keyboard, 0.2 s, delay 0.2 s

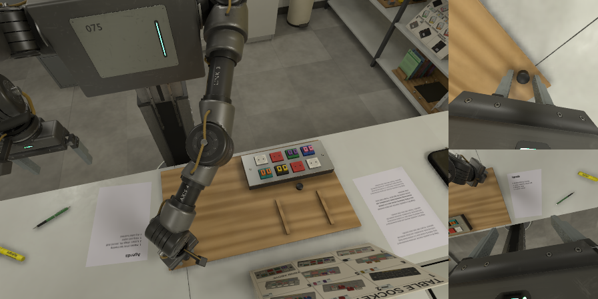R -402 506 302, 0 100 0, -98 0 -20, 110. L -171 910 176, 0 100 0, -67 0 -74, 40. Base. Camera 935, -4 84 55, 100 4 0

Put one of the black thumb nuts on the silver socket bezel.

L> x25
